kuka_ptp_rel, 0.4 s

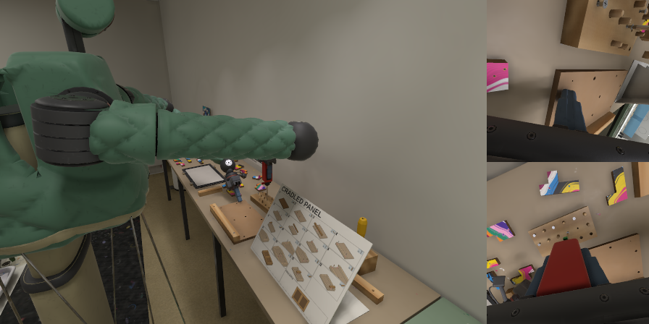R joints 81 -1 -100 79 82 -78 80, 715 284 986, 0 0 -100, 3 -100 0, 42. L joints 62 71 -105 106 122 -29 8, 585 357 827, 10 -67 -73, 11 -72 68, 0. Torso joints 851. Base. Camera 250 -824 1515, 27 89 -36, 95 -31 -3

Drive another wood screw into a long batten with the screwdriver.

R: PTP_REL {A1 0.15, A2 0.03, A3 0.15, A4 0.07, A5 0.12, A6 -0.18, A7 0.00}
R: GRIP(31.8)
